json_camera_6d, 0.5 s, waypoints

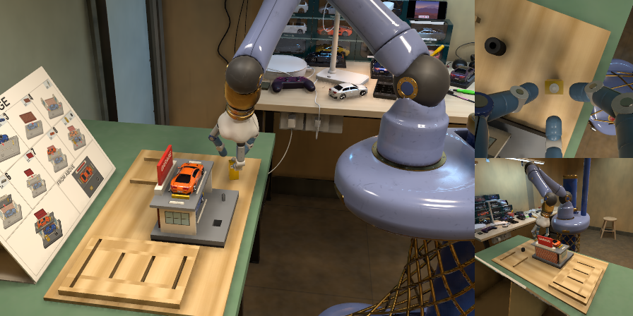R -6 -6 1253, -8 63 78, 94 31 -16, 37, tips 0 -27 146, 23 13 146, -23 13 146. Base. Camera 684, 0 -87 -49
{"arm": {"position": [-0.006, -0.006, 1.253], "rotation": [0.339, -0.715, 0.611, 0.937, 0.311, -0.157], "gripper": 0.037, "thumb": [0.000, -0.027, 0.146], "index": [0.023, 0.013, 0.146], "middle": [-0.023, 0.013, 0.146]}, "base": [0.000, 0.000, 0.000]}

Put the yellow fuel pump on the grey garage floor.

{"arm": {"position": [-0.007, 0.024, 1.275], "rotation": [0.339, -0.706, 0.622, 0.937, 0.309, -0.161], "gripper": 0.038, "thumb": [0.000, -0.026, 0.146], "index": [0.023, 0.014, 0.146], "middle": [-0.022, 0.013, 0.146]}, "base": [0.000, 0.000, 0.000]}
